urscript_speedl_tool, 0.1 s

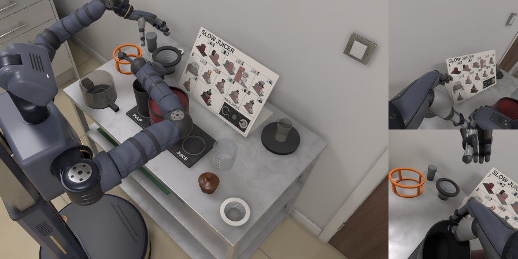R -174 1104 1078, -14 98 10, 53 -1 85, 0, tips 15 41 123, 24 51 126, 6 52 124, -10 43 56, -22 42 51. L -153 955 1176, 38 77 -52, -81 0 -59, 96, tips 15 12 123, 21 -106 124, 4 -106 125, -13 -107 122, -28 -104 102. Base. Camera 1245, 1 80 60, 100 -1 0

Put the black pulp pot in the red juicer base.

speedl(in_tool([0.004, -0.008, 0.025, 0.04, -0.34, 0.00]), a=5) # right
rq_move(255) # right
set_thumb([0.000, 0.000, 0.000]) # right
set_index([0.000, 0.000, 0.000]) # right
set_middle([0.000, 0.000, 0.000]) # right
set_ring([0.000, 0.000, 0.000]) # right
set_little([0.000, 0.000, 0.000]) # right
speedl(in_tool([0.000, 0.000, 0.000, 0.00, 0.00, 0.00]), a=5) # left
rq_move(0) # left
set_thumb([0.000, 0.000, 0.000]) # left
set_index([0.000, 0.000, 0.000]) # left
set_middle([0.000, 0.000, 0.000]) # left
set_ring([0.000, 0.000, 0.000]) # left
set_little([0.000, 0.000, 0.000]) # left
set_base([0.000, 0.000, 0.00])
